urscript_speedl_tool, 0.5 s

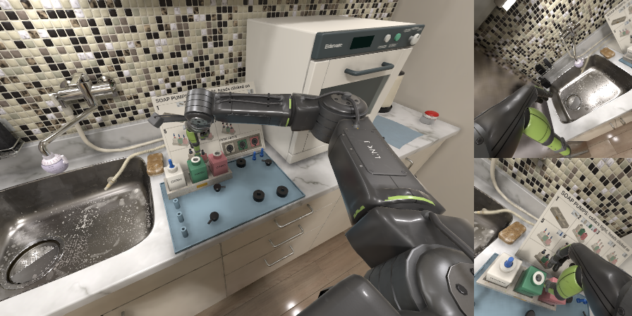R -135 384 489, -2 100 2, -33 -3 94, 24, tips 15 27 124, 24 66 125, 7 66 125, -10 40 66, -21 40 59. L -531 131 19, 0 100 0, 47 0 -88, 96, tips 15 12 123, 21 -106 124, 4 -106 125, -13 -107 122, -28 -104 102. Base. Head -28 41. Camera 1398, 0 66 75, 100 0 0

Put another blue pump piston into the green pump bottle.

speedl(in_tool([-0.231, 0.037, 0.020, 0.02, -0.01, 0.00]), a=5) # right
rq_move(191) # right
set_thumb([0.000, 0.000, 0.000]) # right
set_index([0.000, 0.000, 0.000]) # right
set_middle([0.000, 0.000, 0.000]) # right
set_ring([0.000, 0.000, 0.000]) # right
set_little([0.000, 0.000, 0.000]) # right
speedl(in_tool([-0.001, 0.000, 0.000, 0.00, 0.00, 0.00]), a=5) # left
rq_move(0) # left
set_thumb([0.000, 0.000, 0.000]) # left
set_index([0.000, 0.000, 0.000]) # left
set_middle([0.000, 0.000, 0.000]) # left
set_ring([0.000, 0.000, 0.000]) # left
set_little([0.000, 0.000, 0.000]) # left
set_base([0.000, 0.000, 0.000])
set_head([0.00, 0.00])
